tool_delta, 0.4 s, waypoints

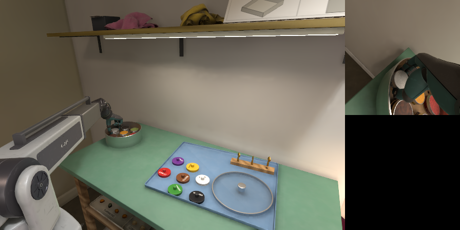R -369 540 1107, 0 100 0, 40 0 92, 45, tips 16 15 122, 24 75 123, 7 74 123, -8 29 64, -17 31 56. Base. Camera 586, -1 38 93, 100 3 0

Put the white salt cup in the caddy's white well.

R500500508500500500486t500502500i500500500m500499499r500500499l500500500 B500500500
